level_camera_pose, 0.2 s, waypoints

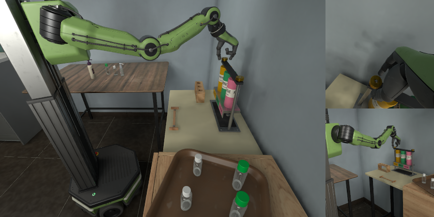R 301 247 823, 1 98 20, 100 1 -9, 23, tips 15 20 124, 15 74 127, 6 44 74, -10 40 66. Base. Camera 1292, -3 55 84, 100 6 0
R575562456501598520600501491023t500500500i500500500m500500500r500500500 B500500500

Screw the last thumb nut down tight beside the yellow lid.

R575562456500599516600500497024m500500499
